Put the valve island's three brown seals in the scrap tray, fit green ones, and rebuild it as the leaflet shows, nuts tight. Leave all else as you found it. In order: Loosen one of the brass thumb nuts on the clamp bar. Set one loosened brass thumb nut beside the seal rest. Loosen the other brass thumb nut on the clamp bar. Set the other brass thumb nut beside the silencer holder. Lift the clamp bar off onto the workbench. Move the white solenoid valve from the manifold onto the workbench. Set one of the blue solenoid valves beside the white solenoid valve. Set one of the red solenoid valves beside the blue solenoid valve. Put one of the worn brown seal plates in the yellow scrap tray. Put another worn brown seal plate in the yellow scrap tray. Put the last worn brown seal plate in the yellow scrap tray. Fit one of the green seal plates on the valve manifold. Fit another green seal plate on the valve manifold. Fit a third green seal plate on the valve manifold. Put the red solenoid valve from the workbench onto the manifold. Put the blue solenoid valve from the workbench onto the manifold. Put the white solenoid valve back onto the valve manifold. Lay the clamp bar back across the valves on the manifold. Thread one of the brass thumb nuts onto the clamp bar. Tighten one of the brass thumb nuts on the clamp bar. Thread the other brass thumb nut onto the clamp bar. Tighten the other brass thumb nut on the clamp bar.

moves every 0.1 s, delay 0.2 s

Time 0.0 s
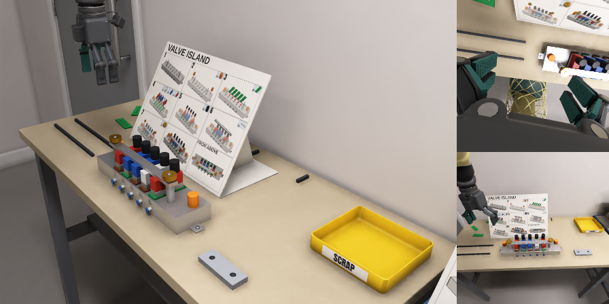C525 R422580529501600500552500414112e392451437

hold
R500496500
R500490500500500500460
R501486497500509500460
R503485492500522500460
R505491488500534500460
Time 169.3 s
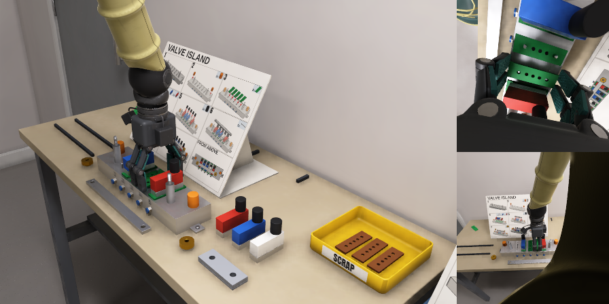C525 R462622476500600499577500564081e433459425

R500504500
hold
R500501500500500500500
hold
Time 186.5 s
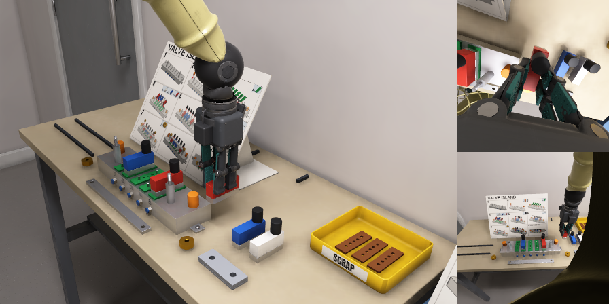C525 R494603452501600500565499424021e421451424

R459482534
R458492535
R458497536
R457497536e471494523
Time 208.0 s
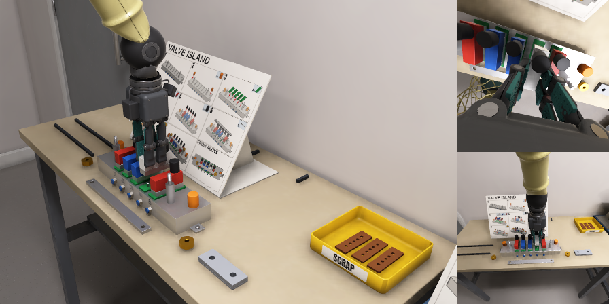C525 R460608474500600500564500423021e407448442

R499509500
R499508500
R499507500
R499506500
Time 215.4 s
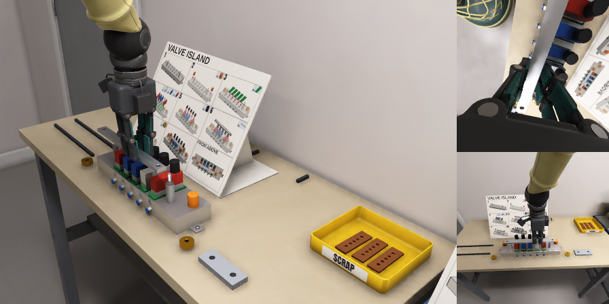C525 R454600469501600499577500564021e419447405

R511505511
R510506510
R505506506
R501505502
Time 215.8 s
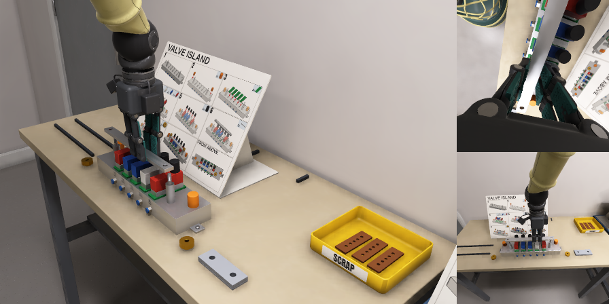C525 R458602473501600499577500564021e423449409

R500506500
R499507500
R499507500
R500506500
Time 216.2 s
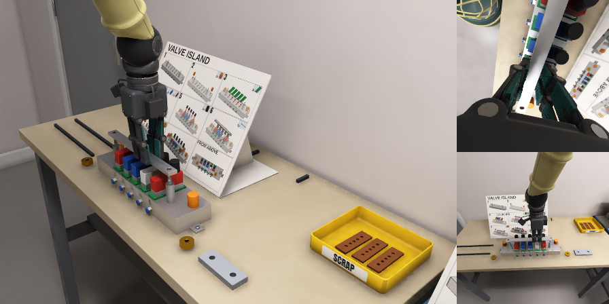C525 R459605474501600499577500564021e424451411

hold
hold
hold
R499501500
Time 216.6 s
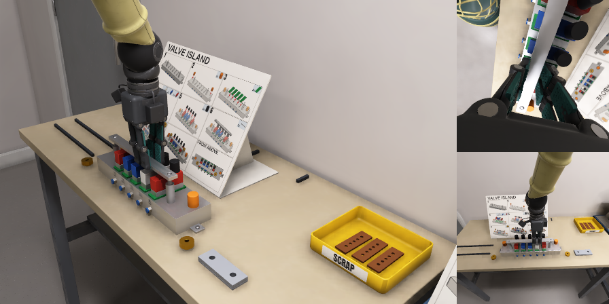C525 R459607473501600499577500564021e425451412

R499502501
R499505501
R499506500
R500507500
R500507500
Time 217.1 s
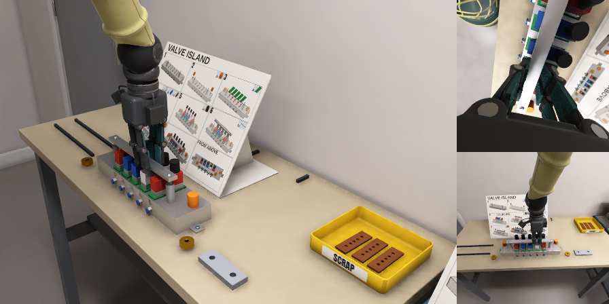C525 R459609474501600499577500564021e426452414

hold
hold
hold
hold
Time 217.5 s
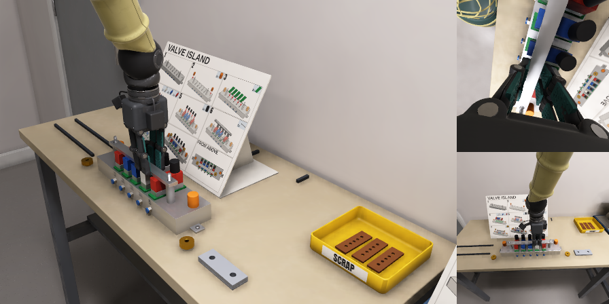C525 R459611474501600499577500564021e427453415

R500500500500499500514
R500500500500499500504
hold
hold
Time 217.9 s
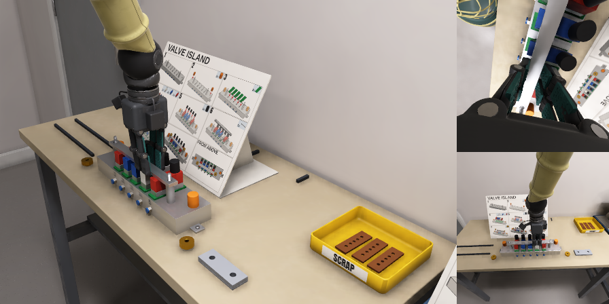C525 R459611474501600499576500564031e427453415

hold
hold
R499484500
R497469502500500500518
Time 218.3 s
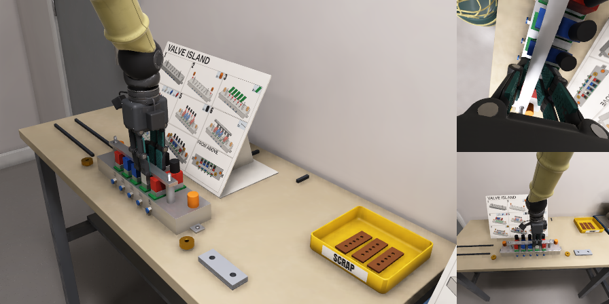C525 R459611474501600499576500564026e427453415

R486467511
R473477523
R465490532
R461499536
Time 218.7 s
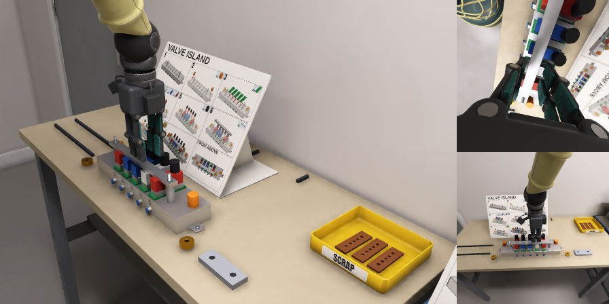C525 R455600476501600500576499564044e419447411

R458502536
R458502536
R458503537
R458504536501501501500
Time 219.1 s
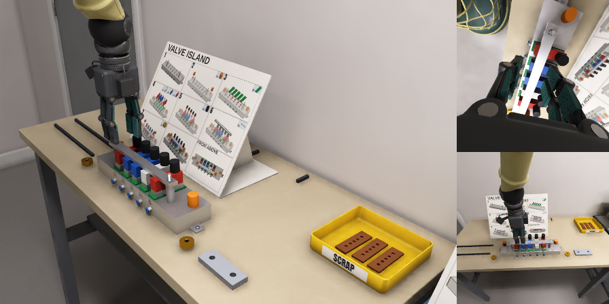C525 R438599492501600499576500564044e410445426

R459509536
R460515535
R465524531500500501500
R471529526
